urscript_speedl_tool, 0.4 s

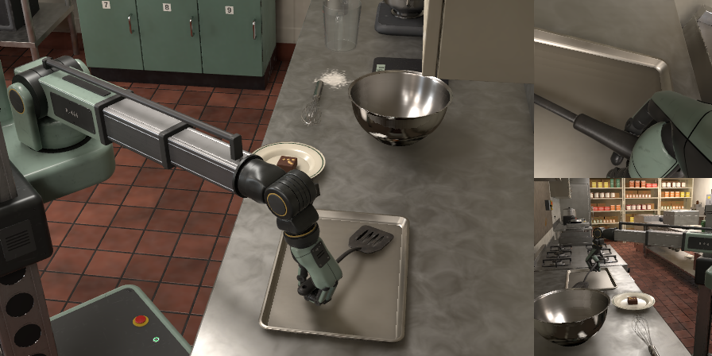R 61 1043 1189, -26 93 27, 74 37 -55, 1, tips 15 27 125, 21 42 119, 5 43 109, -10 38 99. Camera 1073, -1 55 84, 100 2 0

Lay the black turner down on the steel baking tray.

speedl(in_tool([-0.004, 0.020, 0.003, -0.39, -0.05, 0.01]), a=5)
rq_move(233)
set_thumb([0.000, 0.000, 0.000])
set_index([-0.001, 0.032, 0.012])
set_middle([-0.002, 0.010, 0.017])
set_ring([-0.001, 0.006, 0.017])
